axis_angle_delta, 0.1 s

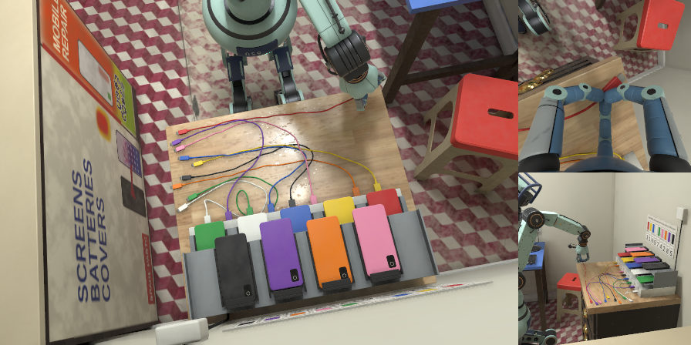R 405 243 40, -6 32 -95, 75 63 17, 1, tips 0 -10 131, 8 3 128, -6 5 132. Base. Camera 867 -41 1054, -28 -2 -96, 17 98 -7

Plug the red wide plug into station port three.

position: 0.0 -0.3 1.4; rotation: -0.43 0.70 0.58 0.1; gripper: 0.0; thumb: 0.0 0.3 -0.2; index: -0.1 0.0 0.0; middle: 0.5 -0.4 -0.4
base: 0.0 0.0 0.0
